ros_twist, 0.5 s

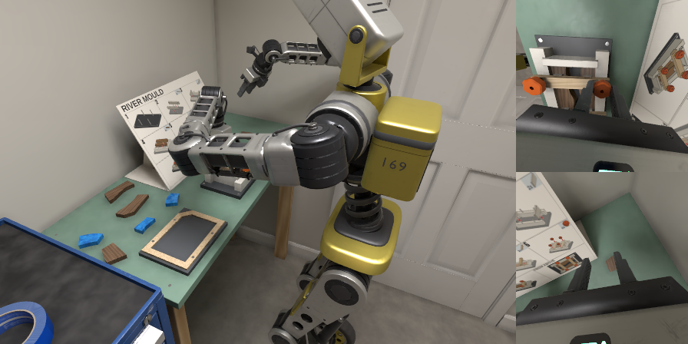R 531 -347 205, 58 -10 -81, -18 -98 0, 42. L 467 -46 81, 0 0 -100, 99 -11 0, 29. Base. Camera -71 671 614, 39 -74 -55, -88 -48 2

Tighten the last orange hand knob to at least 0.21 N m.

right_twist: {linear: {x: 0.000, y: 0.000, z: 0.000}, angular: {x: 0.00, y: 0.00, z: 0.00}}
right_gripper: {position: 0.042}
left_twist: {linear: {x: 0.000, y: 0.000, z: 0.000}, angular: {x: 0.00, y: 0.00, z: -1.98}}
left_gripper: {position: 0.000}
cmd_vel: {linear: {x: 0.000, y: 0.000}, angular: {z: 0.000}}
